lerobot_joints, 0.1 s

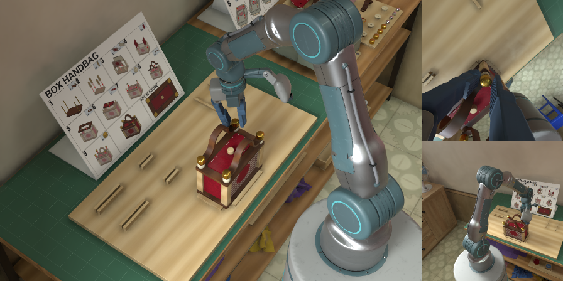R joints 6 22 116 -9 49 -129, 469 -77 166, -13 -11 -99, -76 -63 17, 26. Torso joints 176. Camera -260 774 1404, 45 -46 -76, -71 -70 0
{"j1.pos": 6.2, "j2.pos": 22.0, "j3.pos": 115.5, "j4.pos": -9.1, "j5.pos": 49.4, "j6.pos": -129.3, "grip.pos": 29, "t1.pos": 175.8}

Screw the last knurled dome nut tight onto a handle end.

{"j1.pos": 5.7, "j2.pos": 22.0, "j3.pos": 115.9, "j4.pos": -9.9, "j5.pos": 48.3, "j6.pos": -133.6, "grip.pos": 0, "t1.pos": 175.8}
